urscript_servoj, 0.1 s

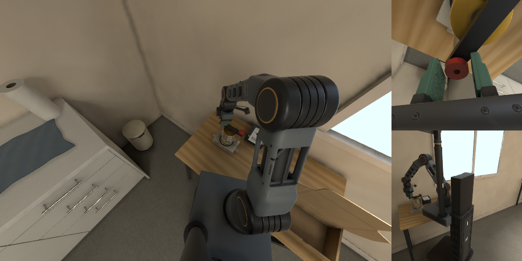R joints -18 24 111 0 45 93, 464 132 202, 0 0 -100, -96 -27 0, 38. Torso joints 569. Base. Head 13 58. Camera 7 182 782, 52 12 -85, 23 -97 0
servoj([-0.3150, 0.4266, 1.9299, -0.0004, 0.7887, 1.6155])
rq_move(152)
set_torso([0.569])
set_base([0.000, 0.000, 0.0000])
set_head([0.2282, 1.0072])

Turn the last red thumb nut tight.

servoj([-0.3120, 0.4272, 1.9292, 0.0090, 0.7896, 1.1348])
set_base([0.000, 0.000, -0.0002])
